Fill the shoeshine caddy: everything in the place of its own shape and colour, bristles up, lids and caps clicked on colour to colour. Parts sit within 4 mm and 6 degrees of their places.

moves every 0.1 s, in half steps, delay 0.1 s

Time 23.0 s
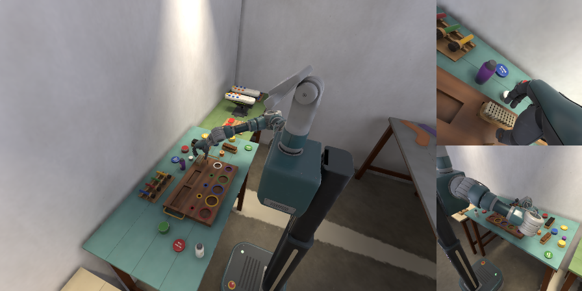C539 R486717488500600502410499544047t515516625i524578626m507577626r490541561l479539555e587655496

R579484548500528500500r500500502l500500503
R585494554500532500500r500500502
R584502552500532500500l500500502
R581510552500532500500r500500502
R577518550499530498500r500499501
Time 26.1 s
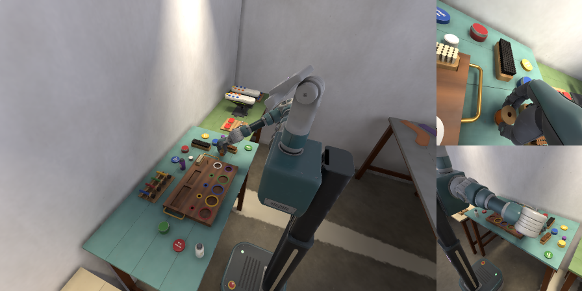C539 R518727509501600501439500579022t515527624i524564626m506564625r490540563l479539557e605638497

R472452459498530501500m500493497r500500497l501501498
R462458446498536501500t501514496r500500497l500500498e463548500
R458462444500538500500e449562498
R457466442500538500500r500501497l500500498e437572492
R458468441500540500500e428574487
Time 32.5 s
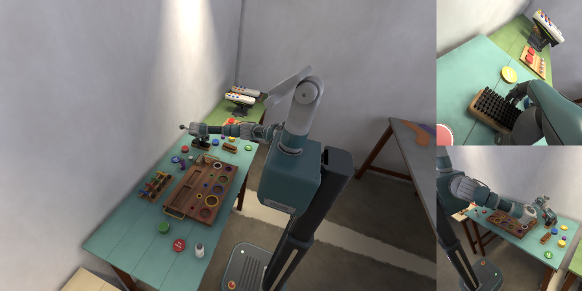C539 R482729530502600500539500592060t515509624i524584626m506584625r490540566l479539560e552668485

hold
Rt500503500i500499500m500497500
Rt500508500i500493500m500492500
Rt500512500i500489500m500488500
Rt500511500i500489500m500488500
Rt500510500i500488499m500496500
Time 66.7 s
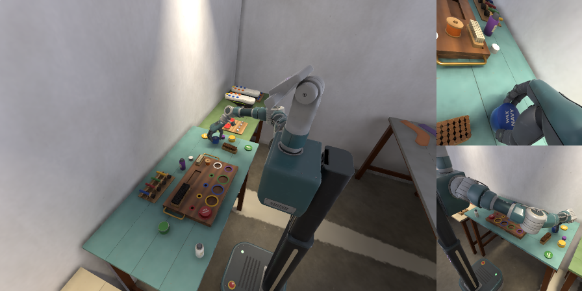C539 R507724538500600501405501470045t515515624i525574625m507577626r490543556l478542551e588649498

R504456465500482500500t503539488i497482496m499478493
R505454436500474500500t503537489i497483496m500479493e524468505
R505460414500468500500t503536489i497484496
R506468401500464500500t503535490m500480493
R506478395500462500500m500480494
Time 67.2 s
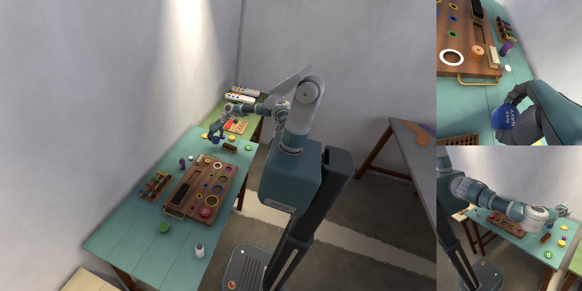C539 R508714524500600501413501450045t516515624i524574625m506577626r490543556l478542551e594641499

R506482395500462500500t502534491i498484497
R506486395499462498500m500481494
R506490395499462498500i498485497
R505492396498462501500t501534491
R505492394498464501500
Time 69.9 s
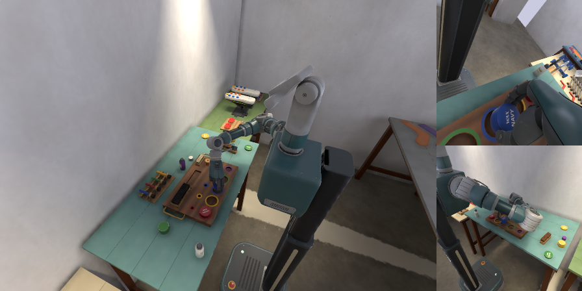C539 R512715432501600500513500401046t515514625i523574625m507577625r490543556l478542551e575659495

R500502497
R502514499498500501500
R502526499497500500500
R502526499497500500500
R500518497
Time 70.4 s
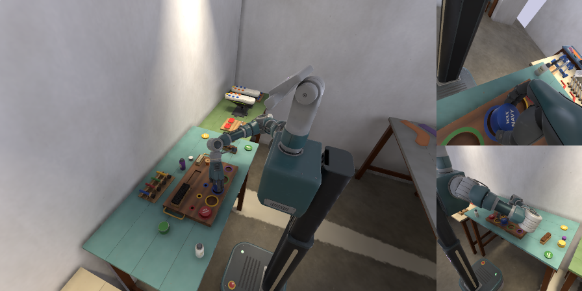C539 R512719432501600499513499401046t515514624i523574625m507576625r490543556l478542551e575660494

R502514499
R502514499
R500514497
R500514497
R500510497
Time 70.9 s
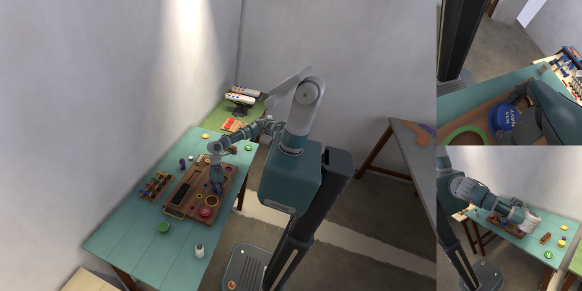C539 R512724432501600498513498401046t515514624i523574625m507576625r490543556l478542551e575662493

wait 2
Rt502526495i499489498m499487497
Rt501509499i500496499m500495499
R500500497500498500500t500499500i500501500m500501500
Rt500499500i499501500
Rt500499500i499502500m500502500
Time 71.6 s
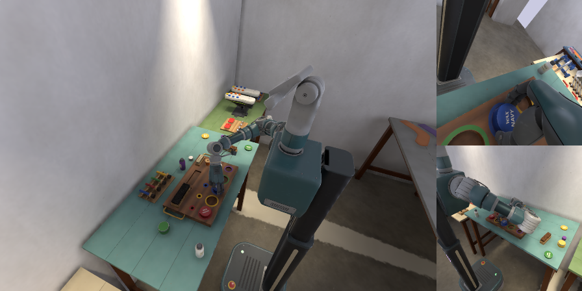C539 R512724432501600498514498401050t515512624i524575625m507578626r490543556l478542551e575662493

R502496499t500499500i500502500m500502500
R502480499t500496500i500506500m500506500r500499501l500499501
R502464503500502500500t500492500i500511500m500510500r500500503l500499504
R507460530500506500500i500511500r500498506l500499503
R514468562503512500500t500496500m499506500r500499503l501499506
R519480586503518500500i501503500r500497504
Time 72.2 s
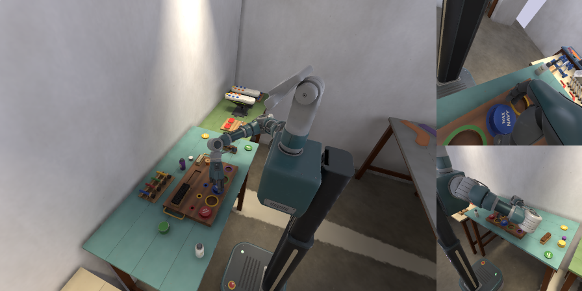C539 R513718435501600498512498401067t515505625i523586625m507587626r490542559l478540554e577659495

R521490594500520500500r500499505
R520494597500520500500l500500502
R520496597500520500500r500500502
R522498596502520499500r500500501l500499501
R520498597503520500500
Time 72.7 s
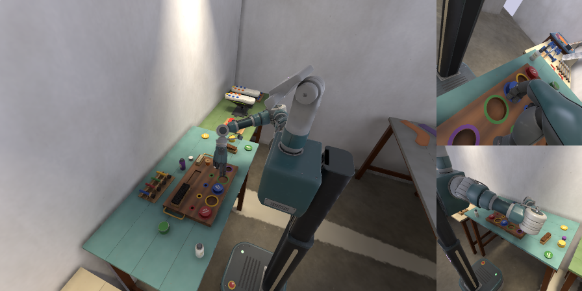C539 R518715461500600498494498400071t515504625i524589625m506590626r490540565l479540559e592646499

R520500597503520500500
R520500597502520499500
R522500596500520500500
R522500596501520502500
R520500597503520500500
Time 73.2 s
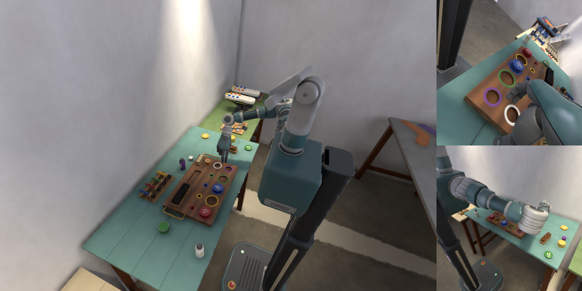C539 R524715488500600499475499403071t515504625i524589625m506590626r490540566l479539559e600638499

R522502596502520499500e498492501
R521504594502520499500
R520506593503520500500
R516510578503518500500
R514512559502514499500
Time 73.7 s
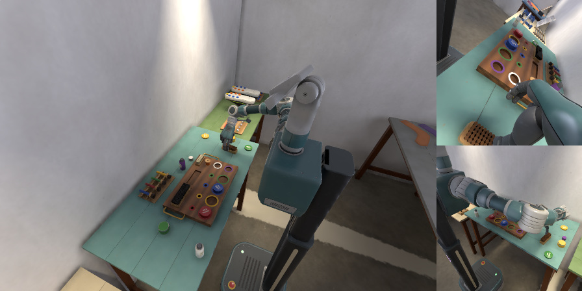C539 R529717515500600500457500410071t515504625i524589625m506590626r490540566l479539559e600637499

R507508530
R503502508
hold
hold
hold
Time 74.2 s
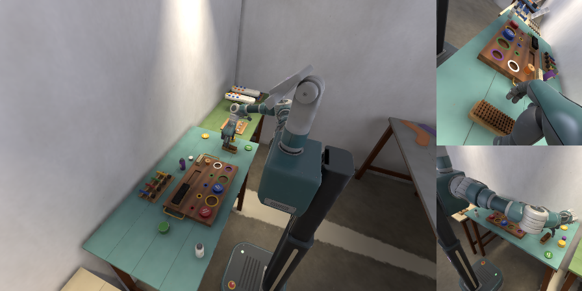C539 R531718523500600500451500413071t515504625i524589625m506590626r490540566l479539559e598639499

R505520494501502502500t500502500i500497500m500497500
R510540493t500508500i500495500m500495500
R506542495t500509500i500495500
R502534496t500504500i500495500m500495500
R500524497t500503500i500496500m500495500
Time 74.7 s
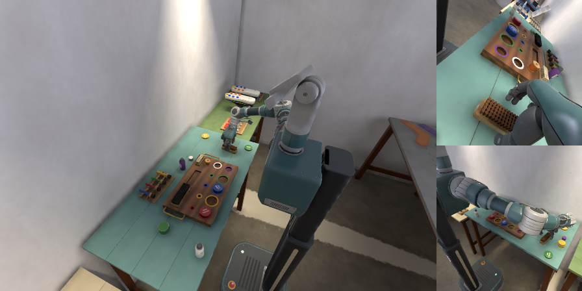C539 R532725523500600501451500413060t515510625i524585625m506585626r490540566l479539559e597642499

R502516496t501506499i500496500m500496499
R502508496t500501500i500498500m500498500
Rt500505500i500496500m500496500
Rt500499500i499500500m500499500
Rt500499500i500501500
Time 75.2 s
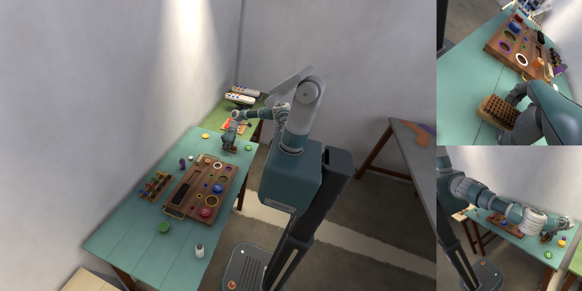C539 R532729523500600501451501413051t515514624i524580625m506580625r490540566l479539559e596644498

Rm500502500
hold
hold
R502496499
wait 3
Rt500506500i500494500m500494500
Rt500512500i500489500m500489500
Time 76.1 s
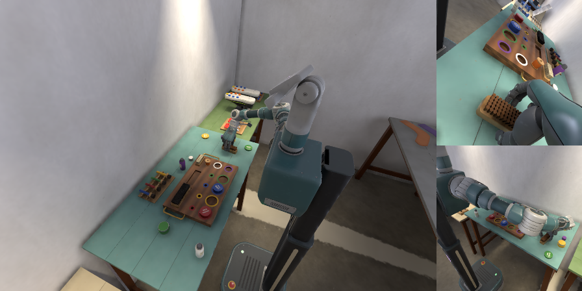C539 R532729523500600501451501413052t515513624i524581625m506581625r490540566l479539559e596644498

Rt500512500i500488500m500488500
Rt500511500i500488500m500488500
Rt500502499i500499499m500499499
Rt501510498i499497499m500497498r500500498l500501498
Rt502519495i499494498m500494497r500500497l501500497
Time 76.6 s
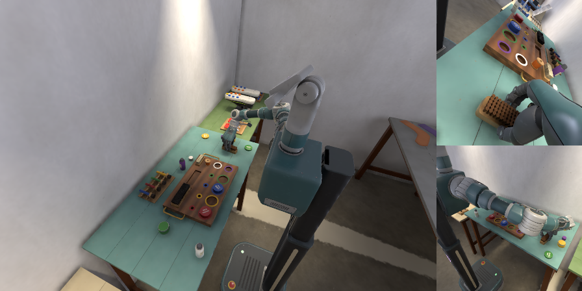C539 R532729523500600501451501413035t515520625i524570626m506570626r490540566l479539559e596644498

Rt502521495i499491498m500491497
R502488496t502521495i499489498m499489497r500500497l501501497
R502470496t501520495r500500497l501500497
R494450489500508500500
R482438473500520500500r500500497l500500498
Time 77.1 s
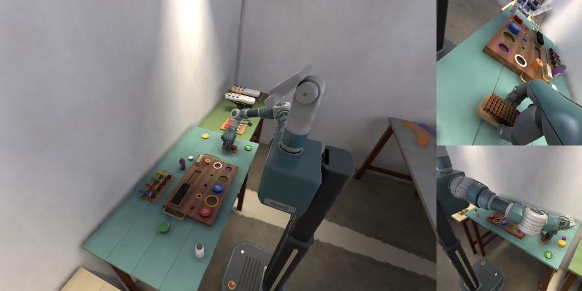C539 R532727523500600501451501413033t515523624i524571626m506571625r491540562l479540555e597643499

R470440457500530500500
R461452444498534501500
R453464438498536501500r499501498l500501498
R451474434500536500500
R451480434500536500500
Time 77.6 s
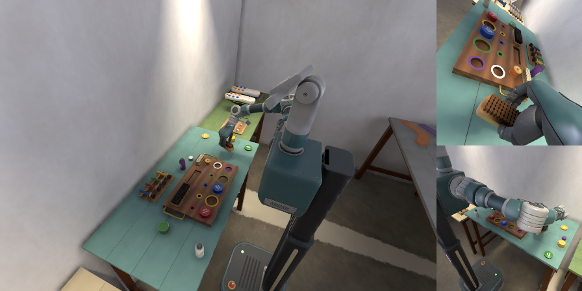C539 R524713512500600501429501429033t515523624i524570626m506570625r491540559l479540553e605631498

R451482434498536501500r500501499l500501499
R451484432498536501500
R450486430500536500500
R450488430500536500500r500501499
R450490430498536501500
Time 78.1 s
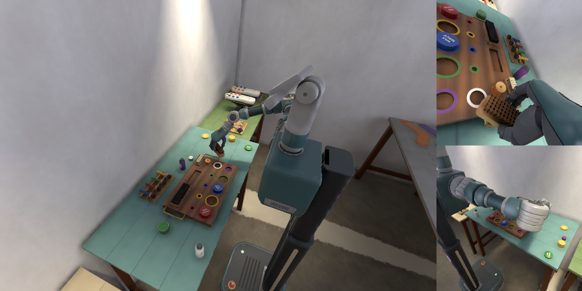C539 R510709494501600501410501456033t515523624i524570626m506570625r490541557l478541551e605630498

R451492432498536501500
R448494431500538500500
R448496431500538500500e457546502
R450498433501538502500
R450500433501536502500
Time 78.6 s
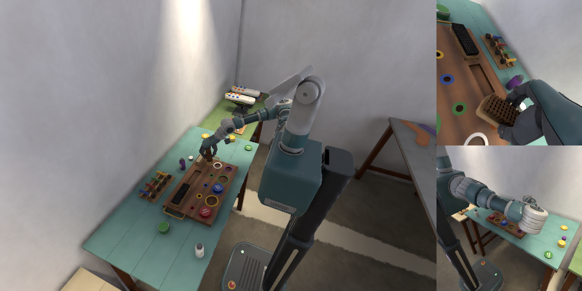C539 R496708476501600500401501488033t515523624i524570626m506570625r490542556l478541551e597640499

R450504433500536500500
R451510434500538500500
R452518436500538500500
R460530443500534500500
R472542459501530502500
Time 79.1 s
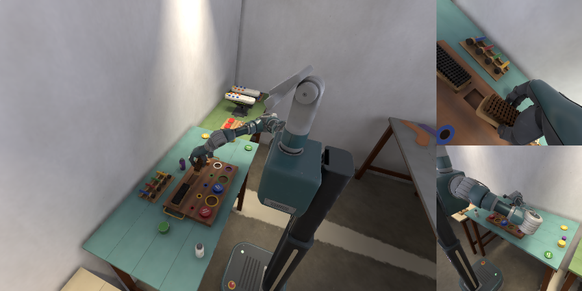C539 R482710458501600500403501523033t515523624i524570626m506570625r490542556l478541551e578661494

R485536476501522502500e473536478
R497518490500510500500
R500502497
hold
hold
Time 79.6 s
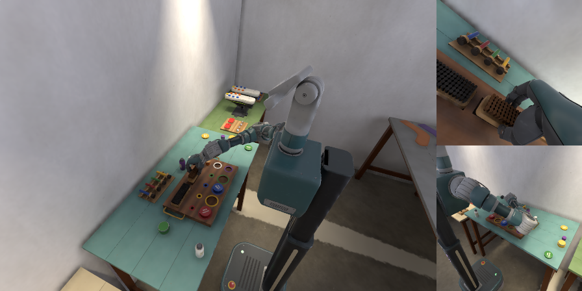C539 R478717453500600500408500538033t515523624i524570626m506570625r490542556l478541551e571670489

R494508499
R490518500503500500500
R493518500
R499514498
R502514499
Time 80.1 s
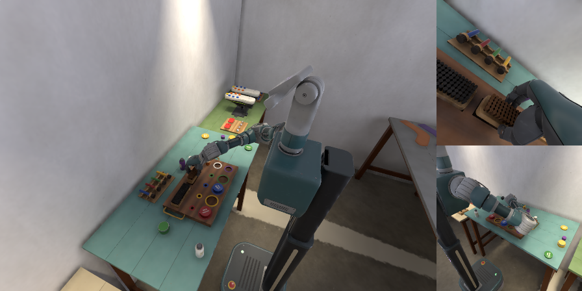C539 R476720453500600501408500538033t515523624i524570626m506570625r490542556l478541551e570671488

R502514499
R500514497
R500514497
R500508497
hold
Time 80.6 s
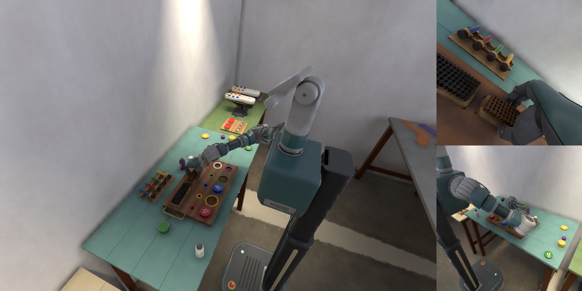C539 R476724453500600501408500538033t515523624i524570626m506570625r490542556l478541551e571672487

hold
R502500499t501515496i499492498m500492497r500501500
R502500499500498500500t500505499i500497499m500497499
Rt500499500i500501500m500501500r500499500
Rt500499500i500502500m500502500r500499500
R500498497t500499500i500502500m500502500
R500494497t500498500i500502500m500502500
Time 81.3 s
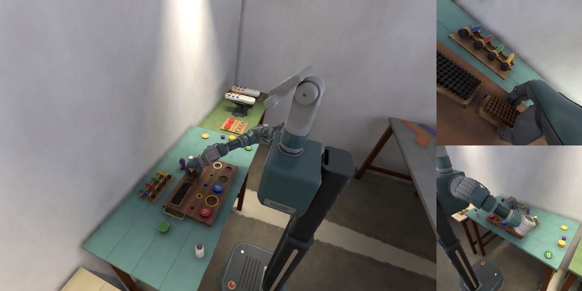C539 R476725453500600501407500537036t515521624i524572626m506572626r490542556l478541551e571672487

R500476497t500495500i500505500m500505500r500500501l500499501
R501458502t500490500i500510500m500510500r500498503l501498503
R504448525500502500500t500486500i500515500m500514500r500499506l500498505
R508448554500506500500t500488500m500512500
R511464582500508500500r500500503
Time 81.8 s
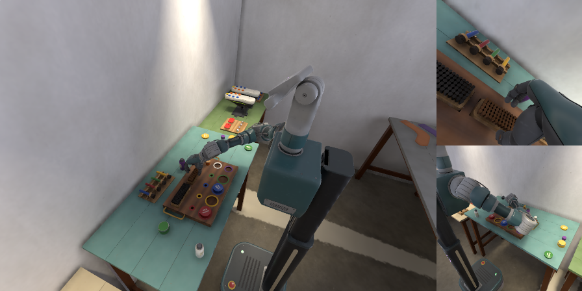C539 R476717456500600501407500538056t515512625i524582626m506582626r491540559l479539554e571669489

R510482597500510500500r500500502l501500502e539452528
R511494604500510500500r500500502
R512498606501510502500
R512502606501510502500r500500502l500500502
R514504605500510500500r500500502
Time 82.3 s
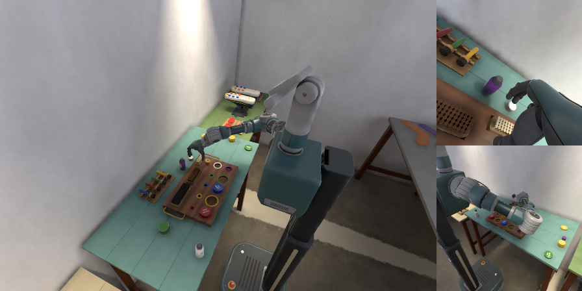C539 R479712482500600501411499546070t515504624i524589626m506589626r491540564l479539557e581658495

R514504605500510500500l500500502
R511506604501510502500
R511506604501510502500
R511508604500512500500
R514508605500512500500
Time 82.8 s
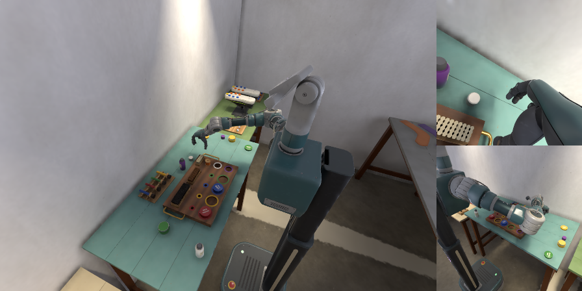C539 R482714511500600501416499554070t515504624i524589626m506589626r491540566l479539560e585653497

R512510603501510502500e488494504
R512512603503510500500
R512516603502510499500
R511520602500510500500
R510524597501510502500
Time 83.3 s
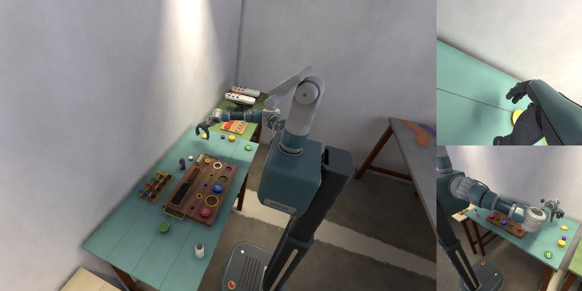C539 R485718541501600500421500562070t515504624i524589626m506589626r491540566l479539560e581652498

R510532577501510502500
R508534551503508500500
R505522524
hold
hold
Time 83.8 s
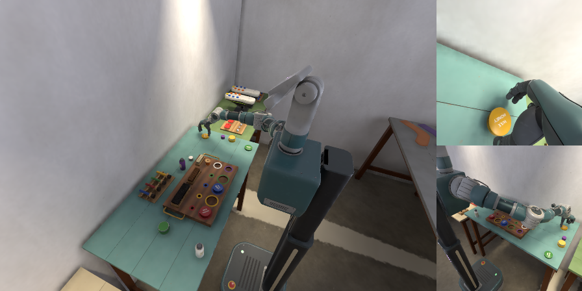C539 R487726559500600501426500567070t515504624i524589626m506589626r491540566l479539560e571657496

R502498496500500500500
hold
hold
hold
hold
hold
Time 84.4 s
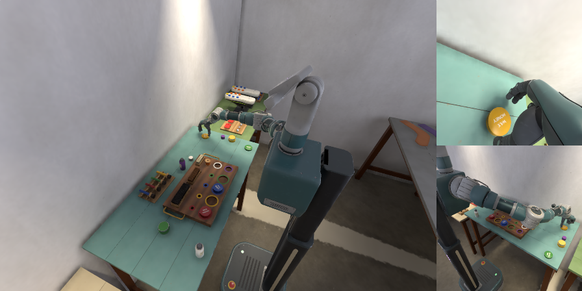C539 R487726560500600501426499567070t515504624i524589626m506589626r491540566l479539560e571657496

hold
R501496494
hold
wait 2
R506514498
R512528499500500497500
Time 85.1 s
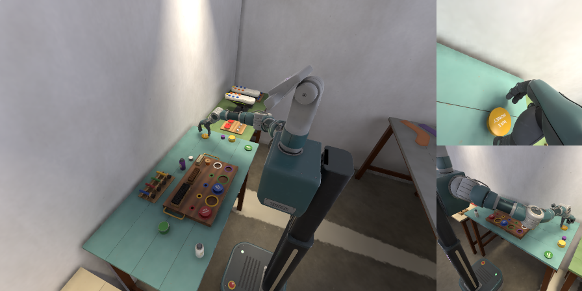C539 R487726559500600501426499567070t515504624i524589626m506589626r491540566l479539560e571657496

R508532497
R503524498
R502512496
hold
hold
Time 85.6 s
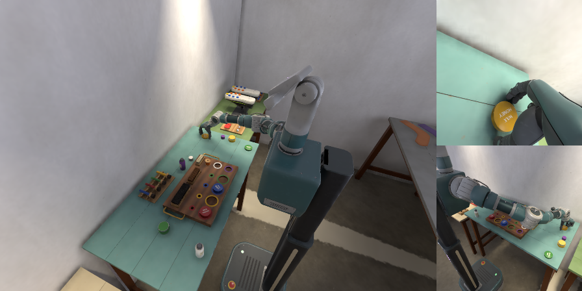C539 R488733560501600501426500567070t515504624i524589626m506589626r491540566l479539560e569659494

hold
Rt500503500i500498500m500497500
Rt500508500i500492500m500492500
Rt500512500i500488500m500488500
Rt500511500i500489500m500489500
Rt500504500i499499500m500498500
Rt501512498i499495499m500495498r500500498l500500498
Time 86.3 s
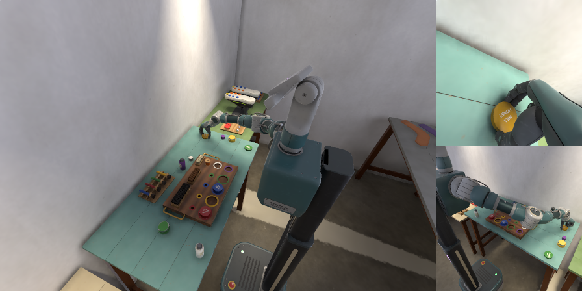C539 R488733560501600501426500567051t515513625i524579626m506579626r491540566l479539560e569659494

Rt502524496i499490499m500491497r500500497
Rt502528494i499486498m500487496l501500497
R502494496t502526495r500500497l501501497
R500480497t502528493i498483497m500484496r499500497
R505464496l500500498
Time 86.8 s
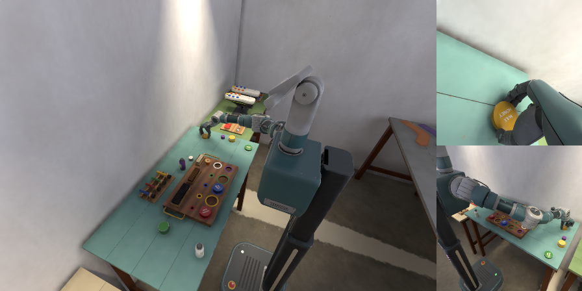C539 R488732560501600501426500567047t515516624i524579625m506578625r491540563l479539557e569659494

R525456494500488500500r500500497l500500498
R548462491500476500500
R561470492498470501500i498485497m500486496r500501497l500501498
R566478491498466501500t502527494m500487497l500501498
R568482491500466500500t502525495i498486498
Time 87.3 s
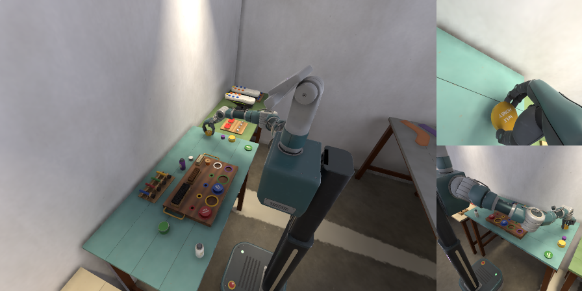C539 R497724559501600500417501556047t515516624i524578625m506577625r490540559l479540553e581654497

R568484491500466500500t502524495i499487498m500488497r500501498l500501498e550474503
R568486491500464500500t501522495i499488498m500489497
R568488491500464500500t501521496i499489498m500490498r500501499
R567488490498466501500t501520496r499502499
R568488491498466501500t502523496i498488498m500489498
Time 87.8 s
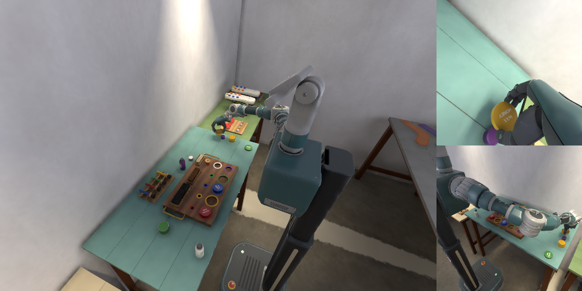C539 R515720557501600501404501526047t515515624i525578625m506577625r490542556l478542551e595647498

R570490490500466500500t502524495m500488497
R567494490500466500500t502525495i498487498
R563500490500466500500
R554506492500470500500
R532504493500482500500
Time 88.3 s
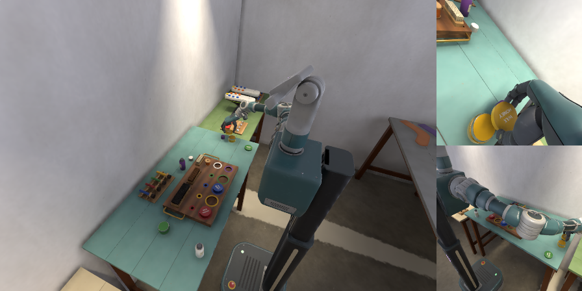C539 R533719555500600500400500495047t515515624i524578625m506577625r490543555l478542551e602643497

hold
hold
hold
hold
hold
